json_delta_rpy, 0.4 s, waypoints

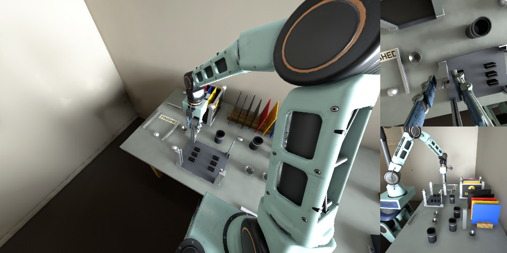R 362 347 162, 1 0 -100, 0 -100 0, 38. Base. Head 28 52. Camera -14 170 698, 54 29 -79, 47 -88 0

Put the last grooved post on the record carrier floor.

{"arm": {"position": {"x": 0.2, "y": -0.1, "z": 3.1}, "rotation": {"roll": 0.2, "pitch": -0.1, "yaw": -0.7}, "grip": 0.29}, "base": {"forward": 0.0, "left": -0.1, "turn_left": 0.0}}
